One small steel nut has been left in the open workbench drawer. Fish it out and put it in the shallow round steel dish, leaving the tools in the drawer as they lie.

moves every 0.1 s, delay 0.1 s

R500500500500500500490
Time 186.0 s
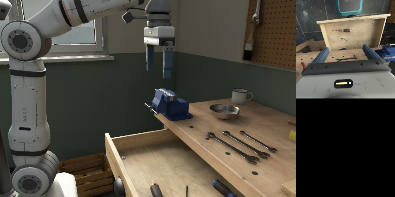C517 R509530407500600500463500593110e423505396

R498505504
R495514510500500500479
R492524518
R489533524500501500485
R487539528500503501500
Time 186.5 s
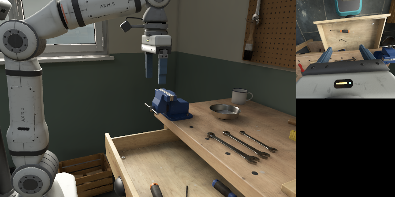C517 R506539414500600500464500593080e418505396

R485541530500504501488
R485542531500503501500
R485543531500503501488
R485543530500504501500
R485543530501504501488
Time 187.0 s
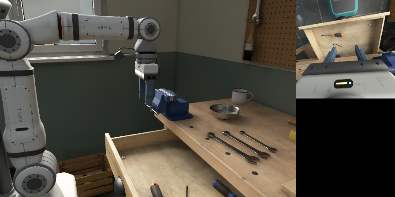C517 R498562430498600499470500595058e413505395

R485543531501503501500
R485543531500503501488
R485543530500504502500
R484543530500504502500
R484544530500504501500
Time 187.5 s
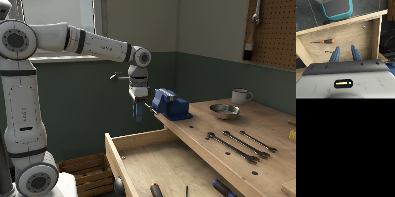C517 R490585446495600499477500597037e417505397

R484544530500503501500
R484544528501503501500
R484544528501504501500
R484544528500504501500
R484545527500504501500
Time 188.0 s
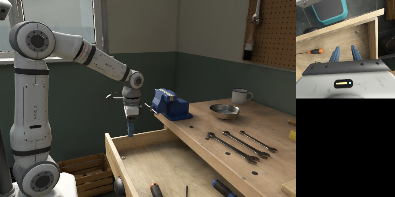C517 R481608461493600498483500599037e425506405

R485545525501503501500
R485544522501503501500
R487541519500503501500
R490535514500502501500
R493527509
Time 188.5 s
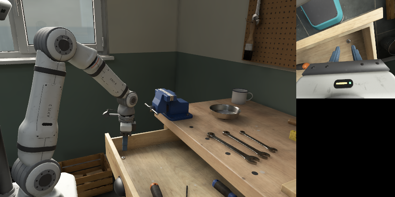C517 R474630472492600498488501599037e434509419

R495519506
R497512504
R499506501
R499503500
hold
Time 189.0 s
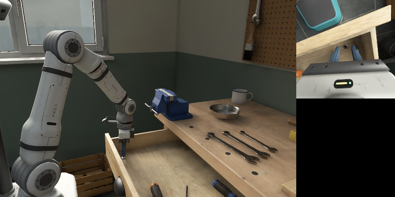C517 R473636473492600499488500599037e437511423

R500501500500501500500
hold
hold
R500500500
R500504500
R501509499
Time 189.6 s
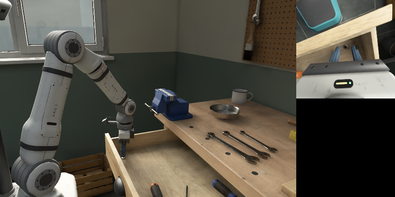C517 R473637473492600499489500599037e437511423

R501512499
R501511499
R500508500
R500505500
hold
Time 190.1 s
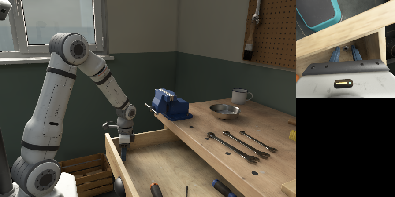C517 R473642473491600499489500599037e439513426

hold
hold
R500500500500499500463
hold
hold
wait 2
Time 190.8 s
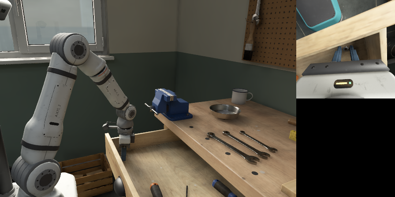C517 R473642473491600499488500599018e440513426

hold
hold
hold
hold
hold
R503492500
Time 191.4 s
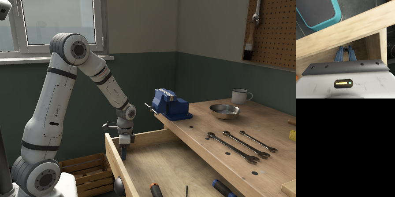C517 R473642473491600499488500599015e440513426

R506484499
R511474498501499499500
R515467496502498497500
R522460495502496493500
R527457494503495490500
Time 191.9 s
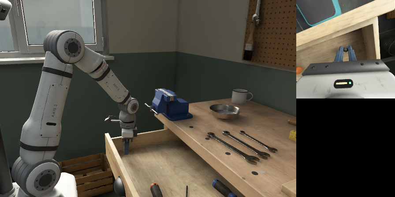C517 R478630472494600501486498599015e434509418

R531456494503494489500
R534457494503493489500
R537459494503493489500
R539461496504493488500
R541463498504493488500
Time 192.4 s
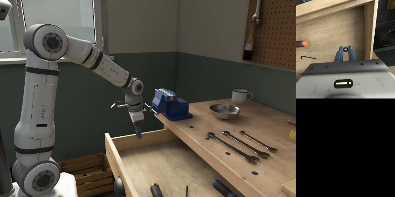C517 R496608469513599507474496597015e428506407

R543464500504494489500
R545467502503494489500
R546469505503494488500
R547471508504493488500
R548473509504493489500
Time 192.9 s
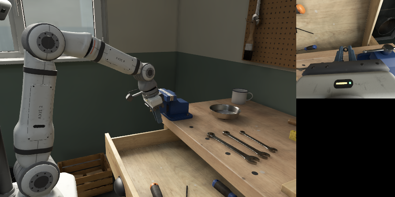C517 R519591470531594516462496593015e430507407

R549475511504493489500
R549478514504494488500
R550480517504494488500
R550482519504494489500
R549486520
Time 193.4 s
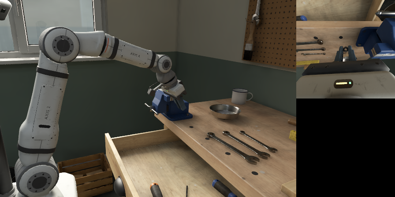C517 R545579478546584528451499587015e442510413

R548489521
R548493523500500499500
R548497524
R547500525
R546503525
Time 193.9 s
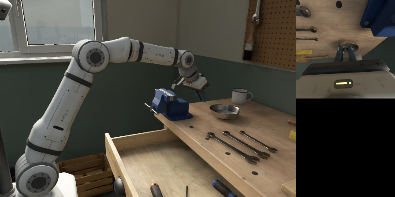C517 R570575489549582529449500586015e464523425

R544508525
R541512524
R534516520
R527516515
R518514510
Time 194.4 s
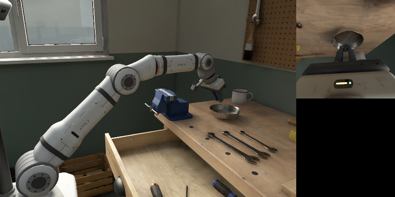C517 R591581501549582529449500586015e484545437

R512512506
R506507503
R503503501
hold
hold
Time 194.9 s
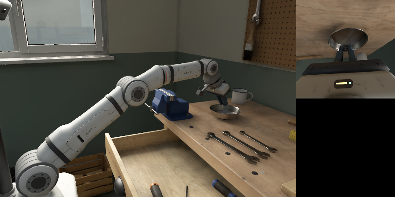C517 R595586504549582530449499586015e487551439

hold
R500500500
hold
R502502502
R504506506
R506514509
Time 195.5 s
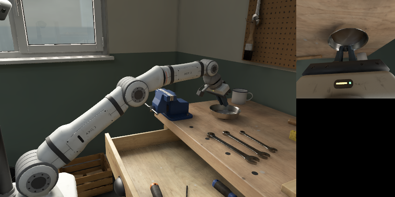C517 R596587504549582530449499586015e488553440

R507522510500499500500
R505523508
R503520505
R501514502
R500508500
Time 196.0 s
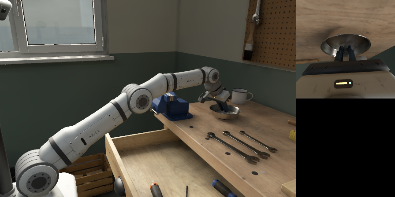C517 R598597508549582530448499585015e491559442

R500504500
hold
hold
R500499500499500500519
hold
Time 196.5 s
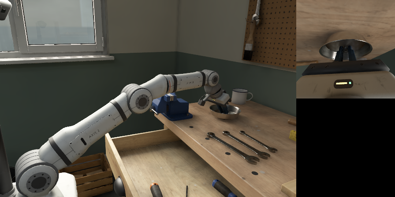C517 R598599508549582530448500585015e491559442

R499500500500500500500
hold
hold
hold
R500495500
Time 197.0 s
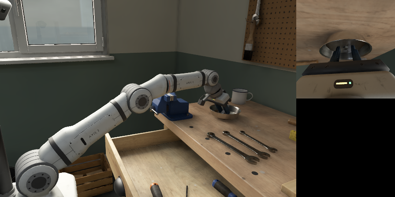C517 R598598508549582530448500585034e490559442

R499486500
R497475498500500500515
R494464496
R490459494500500500528
R487461493
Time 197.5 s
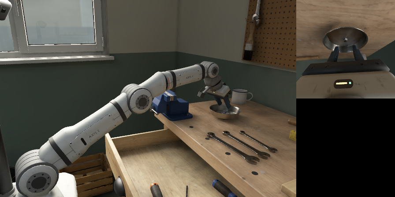C517 R596585507549582530448500585054e490558442

R486468492
R487475492
R490484494
R495493497
hold
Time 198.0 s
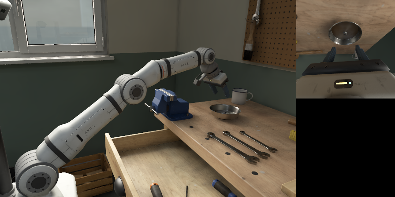C517 R591573504549582530448500585064e485548439

hold
R500499500
hold
hold
hold
hold
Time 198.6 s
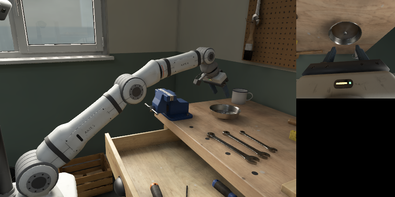C517 R591573504549582530448500585064e485549439

hold
hold
hold
hold
hold
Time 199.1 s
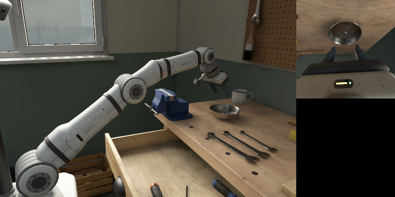C517 R591573504549582530448500585064e485549439

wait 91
R500500500
hold
hold
hold
hold
hold
hold
hold
hold
hold
hold
hold
hold
hold
hold
hold
hold
hold
hold
hold
hold
hold
hold
hold
hold
hold
hold
hold
hold
hold
hold
hold
hold
hold
hold
hold
hold
hold
hold
hold
hold
hold
hold
hold
hold
hold
hold
hold
hold
hold
hold
hold
done
